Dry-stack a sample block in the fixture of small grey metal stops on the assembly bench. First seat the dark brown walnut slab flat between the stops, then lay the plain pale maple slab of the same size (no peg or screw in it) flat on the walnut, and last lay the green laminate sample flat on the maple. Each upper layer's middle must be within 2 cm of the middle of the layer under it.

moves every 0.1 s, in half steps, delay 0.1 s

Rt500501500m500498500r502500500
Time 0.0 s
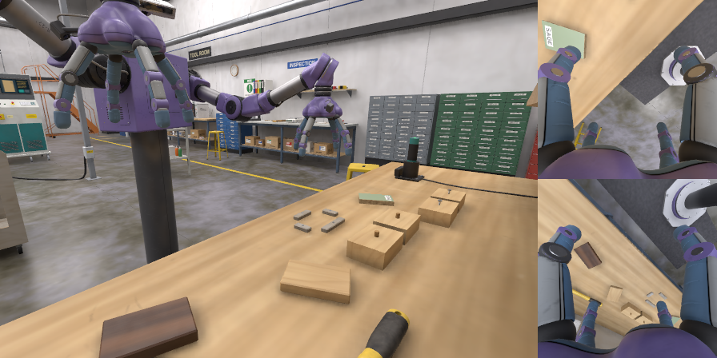C515 R436505379500600500569500573195t500390679i609500679m500609679r391500679 L544537497500600500431500427196t500610679i610500679m500390679r390500679

Rt500499499m500493502r507500502
Rt500500499m500487504r514500504
Rt500501500m500487504r514500504
Rt500502500m500490502r514500503
Rt500503501m500494501r514500503
Rt500503500m500496500r514500502
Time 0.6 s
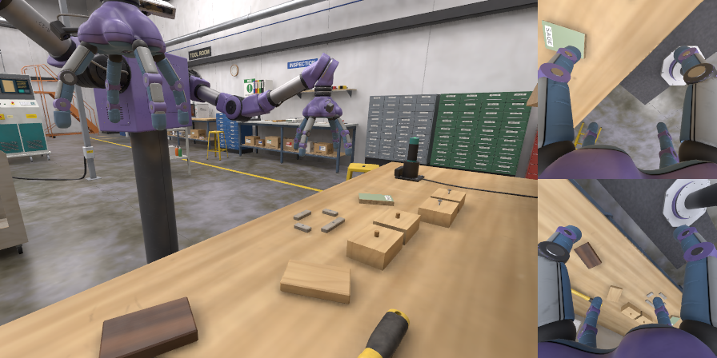C515 R436505379500600500569500573182t500392679i609500679m500594683r408500683 L544537497500600500431500427196t500610679i610500679m500390679r390500679

Rt500503501m500496500r514500502
Rt500504500m500496500r514500501
Rt500505501m500496500r514500501
Rm500496500r514500500
Rt500505501m500496500r514500500
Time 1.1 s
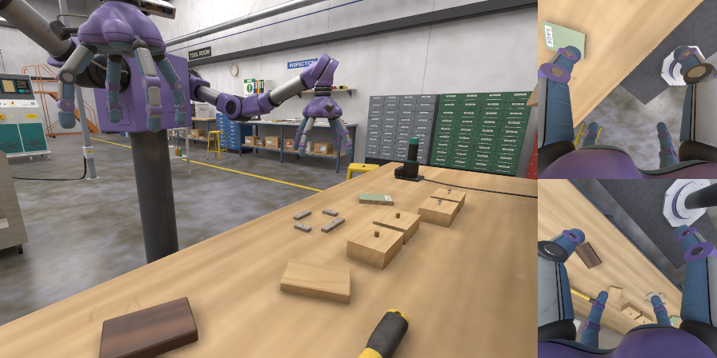C515 R436505379500600500569500573170t500398680i609500679m500588683r429500686 L544537497500600500431500427196t500610679i610500679m500390679r390500679

Rt500504500m500496500r514500499
Rt500505500m500496500r514500499
R501500498t500505499m500497499r514500498 L501500503
R506500496503506497500t500506500m500497499r513500498 L506502508500498500500
R514500490509516492500t500507499m500497499r513500497 L513504519502496501500
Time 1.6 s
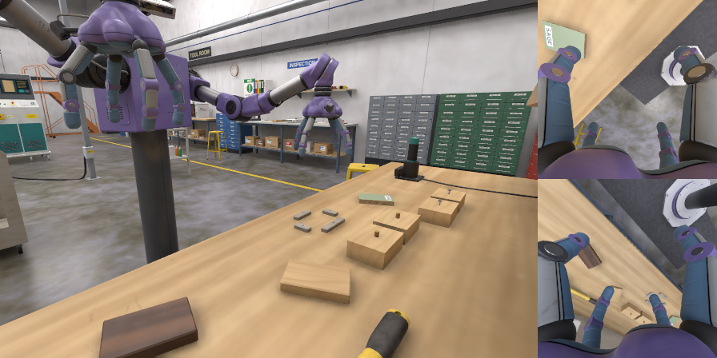C515 R436505378500600500569500573157t500406680i609500679m500583682r450500684 L545537497500600500432500427196t500610679i610500679m500390679r390500679

R526500477519528485500t500508499m500496499r513500496 L522506536503494499500
R536500465526540479500m500496499r513500496 L532506552504492499500
R545500458532550472500m500496499r513500496 L539508567505490497500
R550498455538554468500m500496499r512500495 L545508575505488497500
R551498453541554465500m500496499r512500495 L544508579505488497500
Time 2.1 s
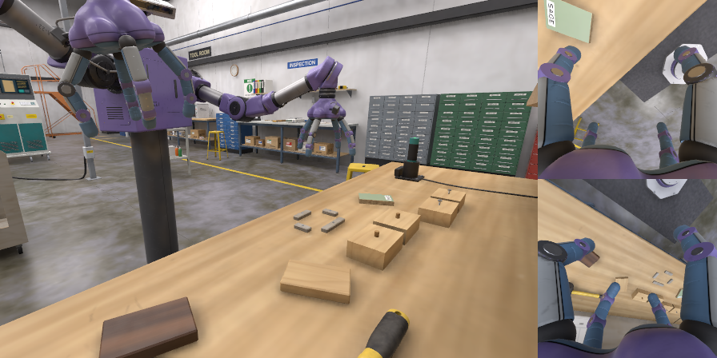C515 R446504371521596518586473543142t500415679i609500679m500577681r470500679 L552539509501600503437503423196t500610679i610500679m500390679r390500679

R550500455543552465500m500496499r512500494 L541506580507488498500
R549504457543550463500m500496499r512500494 L539506582507488498500
R549510459546550462500m500496499r511500494 L538504584507488498500
R548516461548548461500r511500493 L536504583507488498500
R548522463548544463500r511500493 L533502580505488497500
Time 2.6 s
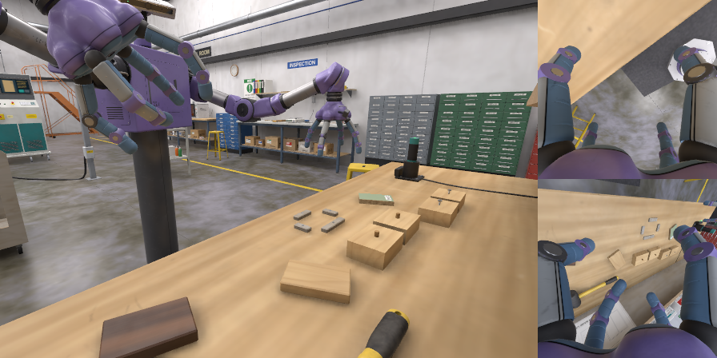C515 R460504360561572533579440485136t500415679i609500679m500571679r487500670 L563540531502600509446509416196t500610679i610500679m500390679r390500679

R545526466543540465500r510500493 L529502574505490497500
R543528470538536468500r510500492 L524500569504490499500
R543530470536536467500r510500492 L520500561504490499500
R546534468536540467500r509500492 L519500559505492497500
R546538468536544467500r509500491 L516500554505492497500
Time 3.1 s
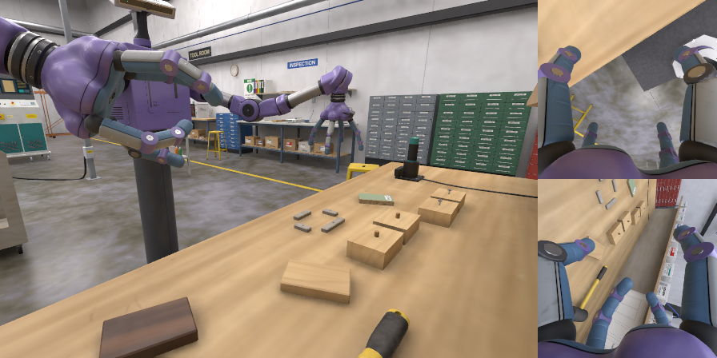C515 R472510351589537527546436438135t500415679i609500679m500570679r503500659 L570541550502599513454512412196t500610679i610500679m500390679r390500679

R541540469532546472500r509500491 L511498537
R537538470528546478500r508500491 L507500523
R534534473527546481500r508500490 L504500514502498501500
R527534475526548485500r507500490
R522534478526550491500r507500490
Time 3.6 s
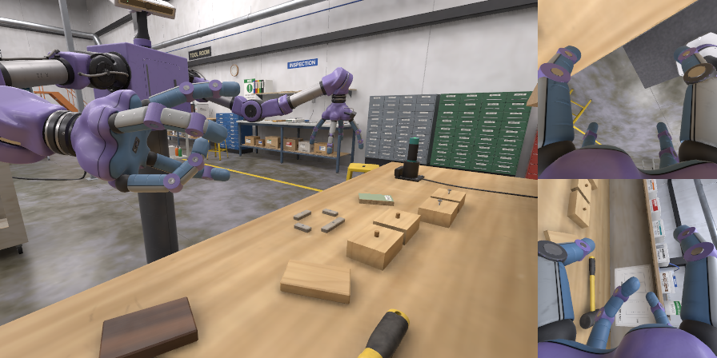C515 R481518342599513495502452412135t500415679i609500679m500570679r515500645 L573540558502599515458515411196t500610679i610500679m500390679r390500679

R515532486521542498500r507500490
R508526494516530503500r506500490
R503520499513522504500r506500490
R499516497511520504500r505500490
R499514497511520504500r503500492
